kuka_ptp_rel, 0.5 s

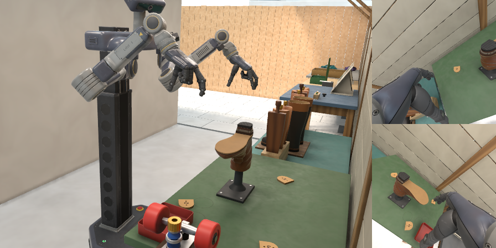R joints 75 86 -47 99 79 -98 17, 450 -382 410, 0 0 -100, 100 0 0, 96, tips 15 -12 123, 23 106 124, 6 106 125, -10 39 69, -22 39 61. L joints -57 80 50 93 -63 -96 -21, 533 65 375, 0 0 -100, -100 0 0, 96, tips 15 12 123, 23 -106 124, 6 -106 125, -10 -40 67, -21 -39 59. Torso joints 578. Base. Camera 866 -1357 599, -37 88 -28, 92 40 4

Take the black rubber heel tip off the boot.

R: PTP_REL {A1 0.19, A2 0.15, A3 0.30, A4 0.58, A5 0.22, A6 -0.26, A7 0.39}
R: SET_ring({ring_x 0.0, ring_y 0.9, ring_z -2.5})
R: SET_little({little_x 0.6, little_y -0.6, little_z -1.5})
L: PTP_REL {A1 -0.11, A2 0.03, A3 -0.08, A4 0.77, A5 -0.03, A6 -0.31, A7 -0.50}
SET_base({forward 44.3, left -42.5, turn_left -10.10})
